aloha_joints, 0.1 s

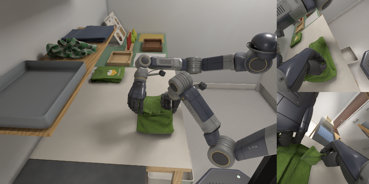R joints 24 73 -59 51 100 -79 -64, 609 -73 929, 3 20 -98, 11 97 20, 0, tips 14 53 119, 23 58 126, 3 56 126, -13 49 122, -28 51 109. L joints -21 49 -11 85 33 -108 -31, 452 -80 929, -3 11 -99, -20 97 11, 0, tips 18 -46 122, 21 -58 127, 3 -51 124, -13 -49 122, -28 -51 109. Torso joints 522. Base. Camera 545 588 1505, 9 -81 -57, -100 -9 -2
[-0.361, 0.856, -0.200, 1.481, 0.576, -1.881, -0.540, 0.00, 0.018, -0.046, 0.122, 0.021, -0.058, 0.127, 0.003, -0.051, 0.124, -0.013, -0.049, 0.122, -0.028, -0.051, 0.109, 0.412, 1.266, -1.033, 0.898, 1.739, -1.371, -1.120, 0.00, 0.014, 0.053, 0.119, 0.023, 0.058, 0.126, 0.003, 0.056, 0.126, -0.013, 0.049, 0.122, -0.028, 0.051, 0.109, 0.522, 0.000, 0.000, 0.000]

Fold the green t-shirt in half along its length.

[-0.404, 0.891, -0.215, 1.425, 0.553, -1.850, -0.497, 0.00, 0.021, -0.077, 0.104, 0.019, -0.033, 0.115, 0.004, -0.044, 0.120, -0.013, -0.048, 0.122, -0.028, -0.051, 0.109, 0.453, 1.256, -1.010, 0.894, 1.745, -1.393, -1.145, 0.00, 0.020, 0.076, 0.105, 0.020, 0.034, 0.116, 0.005, 0.043, 0.119, -0.013, 0.049, 0.122, -0.028, 0.051, 0.109, 0.522, 0.000, 0.000, 0.000]
